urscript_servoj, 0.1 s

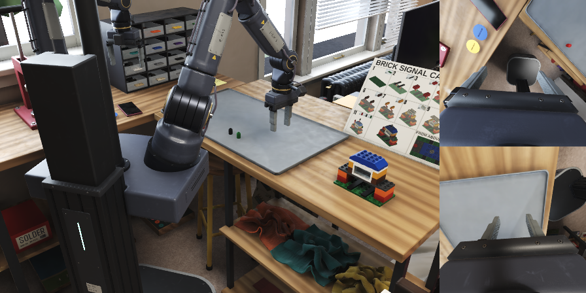R joints -12 24 -53 112 4 41 84, 350 -413 118, -1 0 -100, -83 56 1, 56. L joints -20 17 -9 97 -18 71 19, 433 186 269, 0 0 -100, 0 -100 0, 110. Torso joints 528. Base. Camera -863 -586 700, 84 27 -48, 29 -96 -3
servoj([-0.2019, 0.4166, -0.9248, 1.9556, 0.0698, 0.7129, 1.4717]) # right
rq_move(124) # right
servoj([-0.3522, 0.2953, -0.1500, 1.7011, -0.3173, 1.2396, 0.3248]) # left
rq_move(0) # left
set_torso([0.528])
set_base([0.000, 0.000, 0.0000])

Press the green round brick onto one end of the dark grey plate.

servoj([-0.2953, 0.4913, -0.8875, 1.9876, 0.1088, 0.6545, 1.5764]) # right
set_base([0.000, 0.000, -0.0001])
